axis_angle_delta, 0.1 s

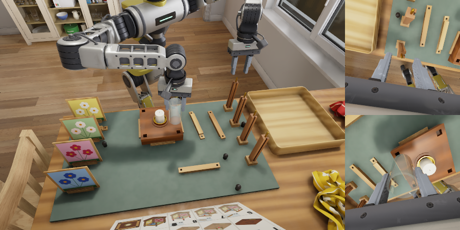R 431 -235 192, 1 0 -100, -75 -66 -1, 48. L 490 61 242, 14 -10 -98, -56 -83 1, 42. Base. Camera 806 -583 732, -49 44 -75, 67 74 0

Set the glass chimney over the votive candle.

right position: -5.4 -1.1 1.1; rotation: 0.08 1.00 -0.06 0.7; gripper: 3.8
left position: 0.0 0.0 0.0; rotation: 0.64 -0.75 0.17 0.1
base: 0.0 0.0 0.0
